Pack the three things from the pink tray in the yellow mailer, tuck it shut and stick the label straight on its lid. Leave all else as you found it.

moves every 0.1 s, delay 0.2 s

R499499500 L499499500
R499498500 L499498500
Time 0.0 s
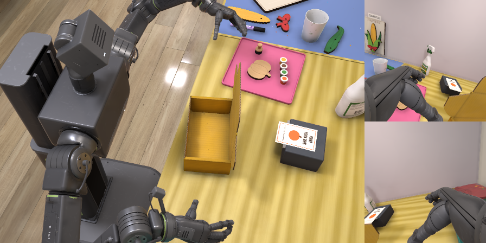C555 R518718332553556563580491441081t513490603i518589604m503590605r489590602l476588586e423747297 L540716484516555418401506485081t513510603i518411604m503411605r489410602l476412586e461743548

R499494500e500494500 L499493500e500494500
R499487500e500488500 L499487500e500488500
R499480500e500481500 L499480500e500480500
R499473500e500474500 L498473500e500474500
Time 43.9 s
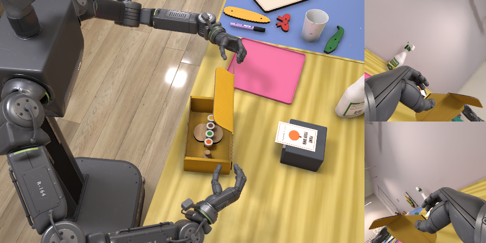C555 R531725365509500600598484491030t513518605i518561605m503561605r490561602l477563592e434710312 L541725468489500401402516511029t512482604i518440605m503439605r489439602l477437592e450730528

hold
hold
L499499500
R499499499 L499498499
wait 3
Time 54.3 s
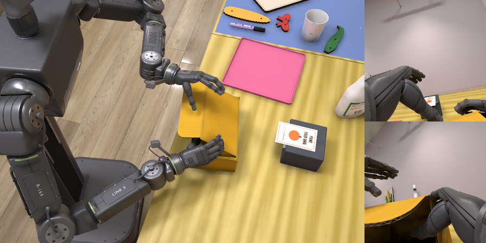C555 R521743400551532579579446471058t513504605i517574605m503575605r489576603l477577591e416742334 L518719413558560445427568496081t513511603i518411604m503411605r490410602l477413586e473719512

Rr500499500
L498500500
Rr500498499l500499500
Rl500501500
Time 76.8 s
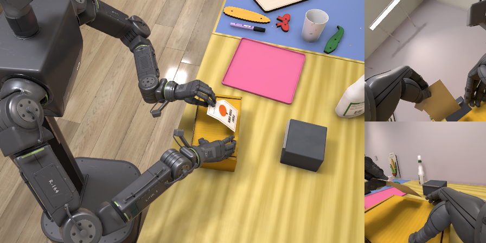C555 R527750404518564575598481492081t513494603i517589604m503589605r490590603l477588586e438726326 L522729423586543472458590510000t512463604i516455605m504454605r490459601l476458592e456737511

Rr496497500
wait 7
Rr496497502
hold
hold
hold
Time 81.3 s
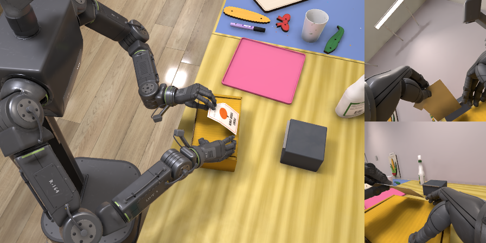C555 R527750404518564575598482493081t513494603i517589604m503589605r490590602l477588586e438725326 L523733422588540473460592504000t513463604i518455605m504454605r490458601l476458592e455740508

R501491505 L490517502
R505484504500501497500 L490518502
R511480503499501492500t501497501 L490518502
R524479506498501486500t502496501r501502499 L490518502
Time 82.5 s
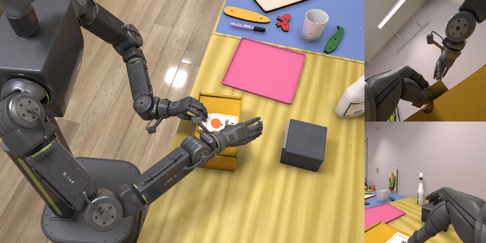C555 R548740413540558571587452491081t513489603i517589604m503589605r489590602l476588586e449731342 L517749422588539473460592503000t513463604i518455605m504454605r490457601l476458592e449743508

R499515495
R498511494
hold
hold
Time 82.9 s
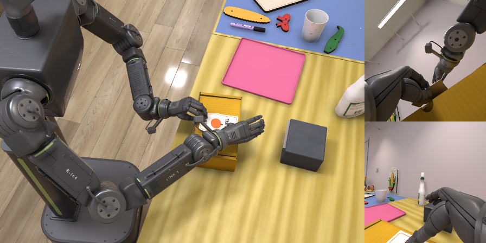C555 R550745416542558570586450490081t513490603i517589604m503589605r489590602l476588586e449734346 L517749423588539473460592503000t513464604i518455604m504454605r490457601l476458592e449743508

Rt496498499
Rt495497499 Li499508497m500503498r500502499
R499502500500500499500t494497499
Rt493496498
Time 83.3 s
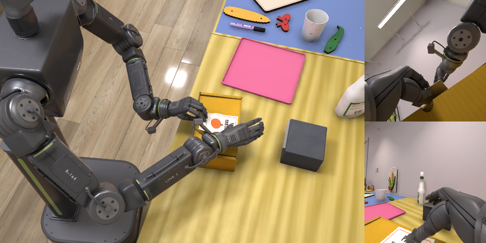C555 R549746415541558570586450490081t517492604i517589604m503589605r489590602l476588586e449734346 L517749423588539473460592503000t513464604i518455604m504454605r490457601l476458592e449743508

hold
Rt492495497 Lm500503499r501503499
R499502500t491495497 Lt500496498i499504498m500502499r500501499
Rt493494497 Lt499500500i499500500m500500499r499500500
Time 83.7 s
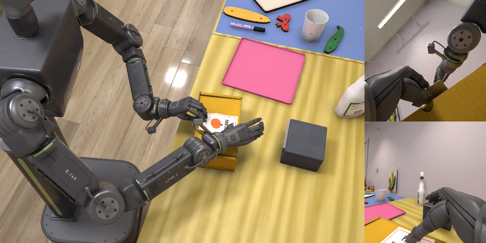C555 R549746415542557571586450490081t517492604i517589604m503589605r489590602l476588586e449734346 L517749423588539473460592503000t513464604i519455605m504454605r489457601l476458592e449743508

Rt493493497 Lt500501500i500499500m500499500r500499500l500499500
Lt500502500i501498500m500498500r500498500l500498500
Rt489493496 Lt500502500i501498500m500497500r500497500l500497500
Rt490492496 Lt500503500i500497500m500497500r500497500l500496500
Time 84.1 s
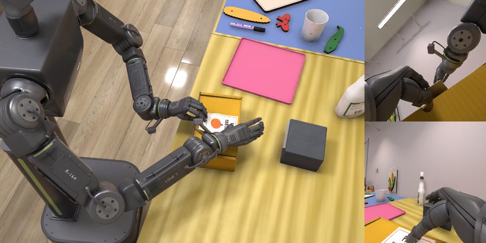C555 R549746415542557571586450490081t516492604i517589604m503589605r489590602l476588586e449734346 L517749423588539473460592503000t513465604i518454605m504453605r489456601l476457592e449743508

Rt488492496 Lt500508500i500496500m500496500r500493501l500491500
Rt487492495 Lt499509500i499496500
Rt489491495 Lt499508500l500494500
Lt499505500r500498500l500497500
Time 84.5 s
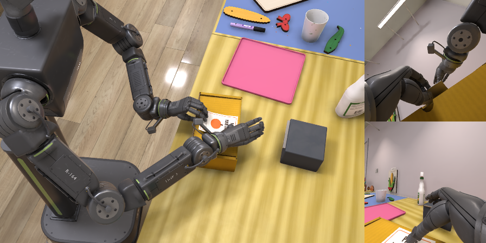C555 R549746415542557571586450490081t515491604i517589604m503589605r489590602l476588586e449734346 L517749423588539473460592503008t513470604i519450605m504449605r489451602l476450592e449743508

L498498500t499508500i500496500m500496500r500495500l500495500
Rt490491495 L496496500t499508500
Rt490490495 L493495501t499508500
Rt490491495 L488495502
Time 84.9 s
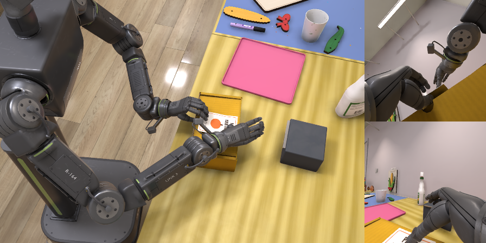C555 R550746415542557571586450490081t515491604i517589604m503589605r489590602l476588586e449734346 L517749423588539473460592503016t513475604i518447605m504446605r489446602l476444592e449743508

Rt490493496 L484496503t500505501
L481497503t500503501
Rt489500499 L480496503t500500501
Rt489502500 L481493503t500497500
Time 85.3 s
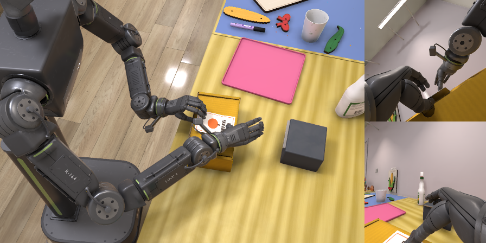C555 R549745415541557571586450490081t517482600i517589604m503589605r489590602l476588586e449734346 L514748423588539473460592503025t512482604i518445605m504444605r489444602l476442592e447744509

Rt489503500 L486492502t501495500
Rt490505501
Rt490506501 Lt500497500
Rt492507501
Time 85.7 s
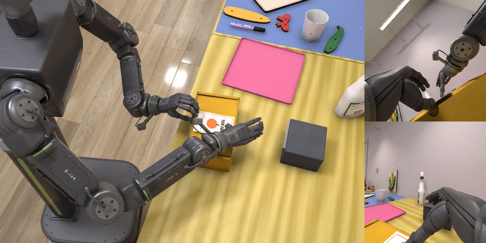C555 R549745415541557571586451490081t517482600i517589604m503589605r489590602l476588586e449734346 L508746424588539473460592503022t512479605i518445605m504444605r489444602l476442592e445744511

Rt492507502 L499500500
Rt491507502
Rt492508502
Rt495508502 L501498500500500501500
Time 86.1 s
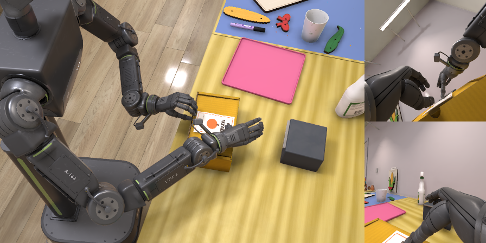C555 R549746415541557571586451490081t517486602i517589604m503589605r489590602l476588586e449734346 L508745424588539473460592503020t513477605i518445605m504444605r489444602l476442592e445744511

Rt494507501 L511494499501502505500
L523489497503504509500
L533490496505506513500e525485503
Rt494500500 L538494495506506515500
